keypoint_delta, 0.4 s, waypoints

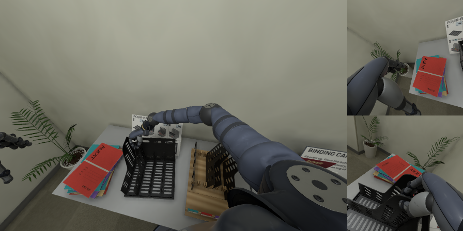R -227 622 385, -8 95 -29, -100 -7 5, 0, tips 14 40 123, 22 53 124, 7 52 124, -10 43 56, -22 41 51. L -461 327 160, 0 100 0, 44 0 -90, 96, tips 15 12 123, 21 -106 124, 4 -106 125, -12 -107 122, -28 -104 102. Base. Head -26 43. Camera 1655, 0 68 73, 100 0 0

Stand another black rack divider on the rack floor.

R500508502501499500501500500t502533482i499489495m497482488r500500500l500500500 L500500500 B500500500
